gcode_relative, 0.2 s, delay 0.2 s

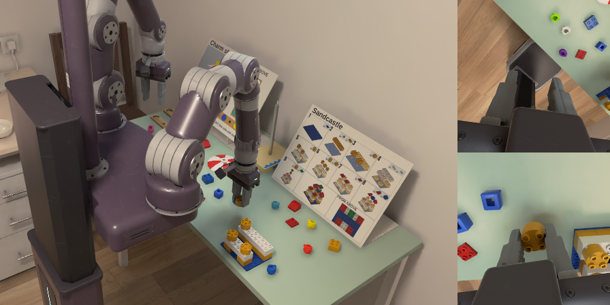R 409 -26 72, 0 0 -100, 11 -99 0, 30. L 274 283 324, 1 0 -100, 57 -82 0, 41. Base. Camera -396 -916 1057, 53 64 -56, 80 -60 7

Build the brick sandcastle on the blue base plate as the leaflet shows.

T1 G91 G1 X-2.0 Y-7.3 Z5.8 A0.0 B0.0 C-0.2 S0.0
T2 G91 G1 X0.3 Y0.0 Z-0.1
